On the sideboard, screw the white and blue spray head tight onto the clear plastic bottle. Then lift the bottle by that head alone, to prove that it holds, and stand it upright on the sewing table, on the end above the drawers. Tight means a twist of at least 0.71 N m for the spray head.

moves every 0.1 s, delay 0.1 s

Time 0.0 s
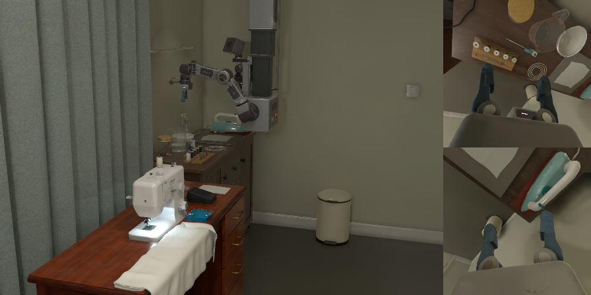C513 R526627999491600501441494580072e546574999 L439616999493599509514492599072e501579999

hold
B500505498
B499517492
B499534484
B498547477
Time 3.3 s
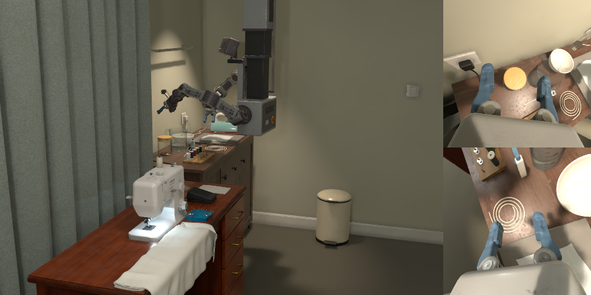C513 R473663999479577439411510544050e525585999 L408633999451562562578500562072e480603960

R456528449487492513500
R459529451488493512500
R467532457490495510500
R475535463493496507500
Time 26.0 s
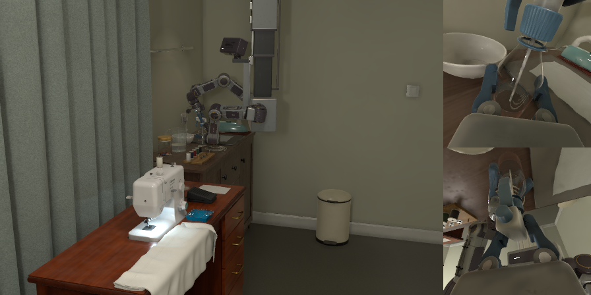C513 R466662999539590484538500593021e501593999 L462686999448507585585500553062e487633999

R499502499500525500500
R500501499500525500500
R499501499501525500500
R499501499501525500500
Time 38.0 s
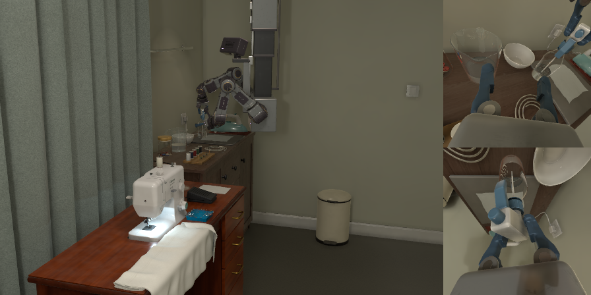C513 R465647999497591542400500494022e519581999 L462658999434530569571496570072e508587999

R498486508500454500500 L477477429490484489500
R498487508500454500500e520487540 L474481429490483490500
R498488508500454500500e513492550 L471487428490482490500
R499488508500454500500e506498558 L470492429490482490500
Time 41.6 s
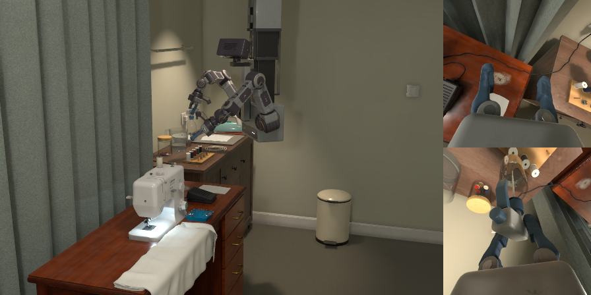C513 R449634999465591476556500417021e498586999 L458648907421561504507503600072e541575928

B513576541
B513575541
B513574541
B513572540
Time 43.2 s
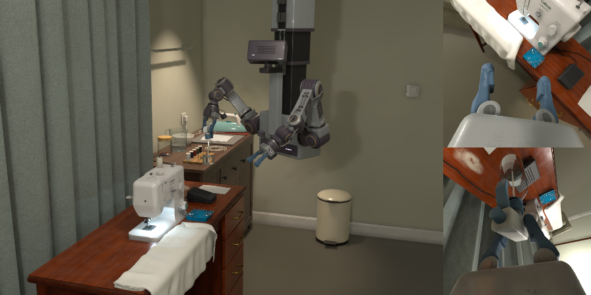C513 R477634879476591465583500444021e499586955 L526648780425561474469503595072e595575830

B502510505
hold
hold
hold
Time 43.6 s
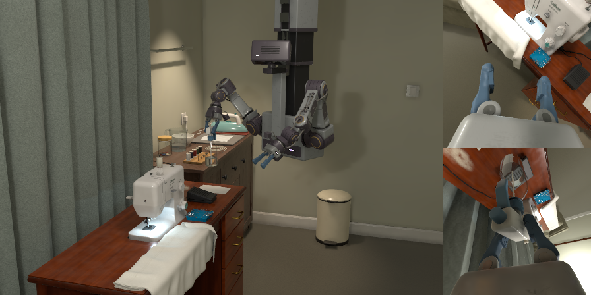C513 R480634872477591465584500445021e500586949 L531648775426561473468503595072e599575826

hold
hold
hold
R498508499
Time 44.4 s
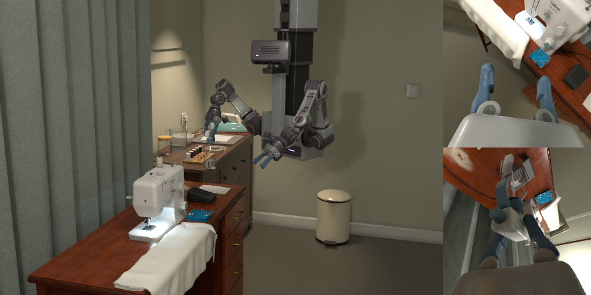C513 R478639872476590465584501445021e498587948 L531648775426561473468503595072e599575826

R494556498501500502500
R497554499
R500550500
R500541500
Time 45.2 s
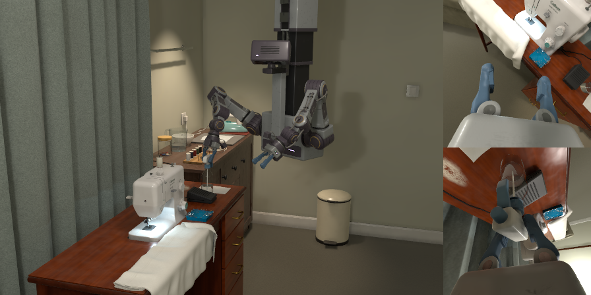C513 R476670871474590466584504445021e489597943 L531648775426561473468503595072e599575826

hold
hold
hold
R500501500
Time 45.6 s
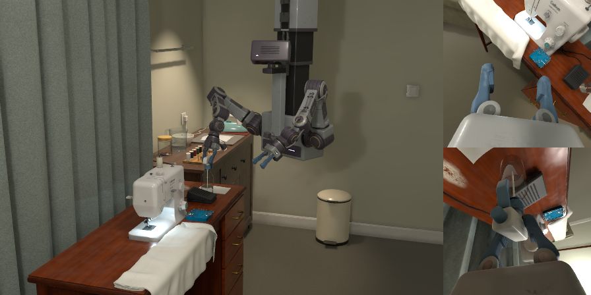C513 R476671871474590466584504445021e489597942 L531648775426561473468503595072e599575826

R500503500e497505500
R500505500
R500506500
R500507500
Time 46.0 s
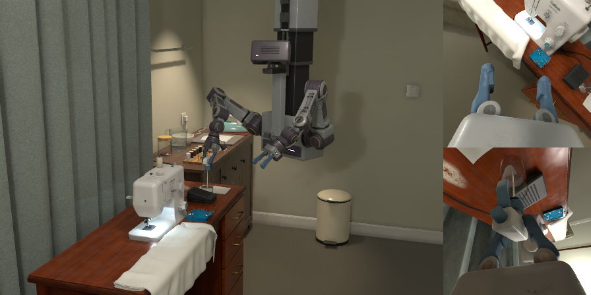C513 R476672871473590466584504445021e488598942 L531648775426561473468503595072e599575826

R500500500
hold
R501499501
hold
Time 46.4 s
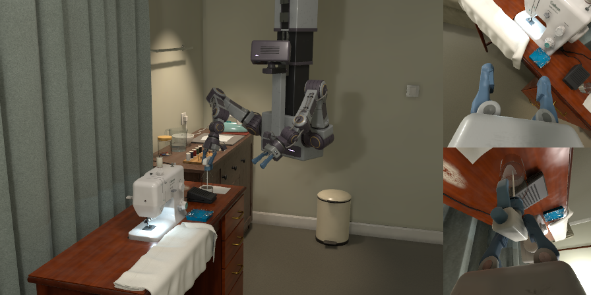C513 R476672871473590466584504446021e488598942 L531648775426561473468503595072e599575826

hold
hold
R500500500500500500535
hold
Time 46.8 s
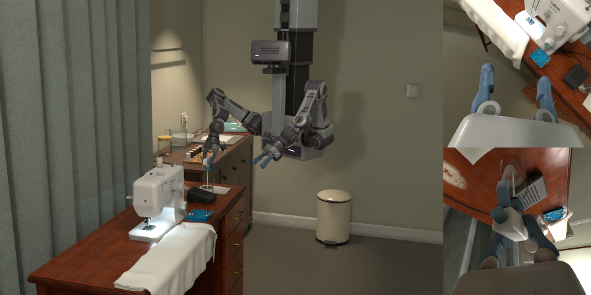C513 R476672871474590466584504445021e488598942 L531648775426561473468503595072e599575826

hold
hold
hold
hold
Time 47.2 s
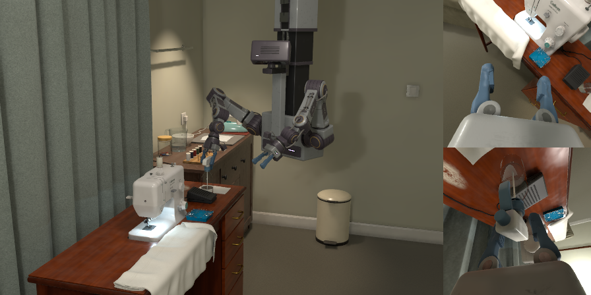C513 R476672871474590466584504445043e488598942 L531648775426561473468503595072e599575826

hold
hold
hold
R501496502
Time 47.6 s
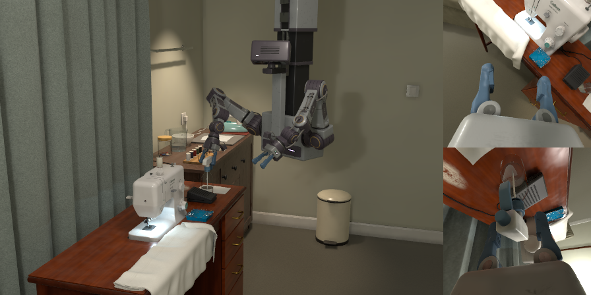C513 R476672871474590466584504445056e488598942 L531648775426561473468503595072e599575826

R502491503
R505480507
R508470510500500500504
R510460512499500502500
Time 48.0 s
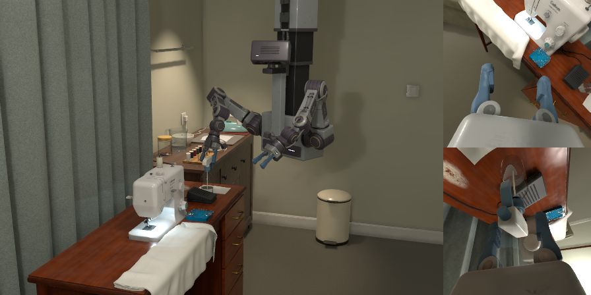C513 R477670872474590466584504445056e489597944 L531648775426561473468503595072e599575826

R511454513497501505514
R512451513494502509500e516491526
R512450513492503513507e515494525
R510457511492503513500e513496520
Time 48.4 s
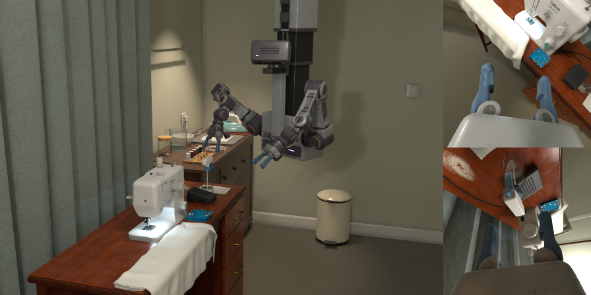C513 R481655877469588463583506445070e494593952 L531648775426561473468502595072e599575826

R507467509494502510500
R504480505497501506500
hold
hold
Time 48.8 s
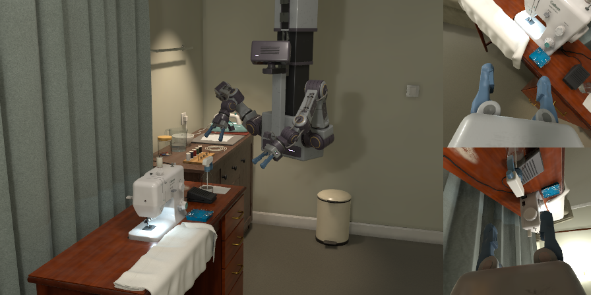C513 R483642880457580457580512442072e498592958 L531648775426561473468502595072e599575826

hold
hold
hold
hold
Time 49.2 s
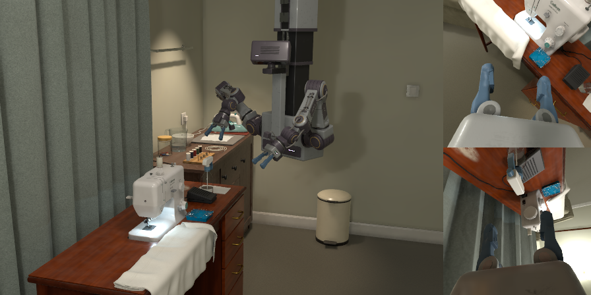C513 R484641880456579457580513442072e499591958 L531648775426561473468503595072e599575826

hold
hold
hold
hold
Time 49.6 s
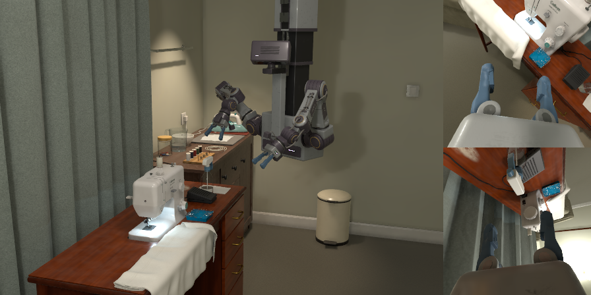C513 R484641880456579457580513442072e499591958 L531648775426561473468503595072e599575826

done
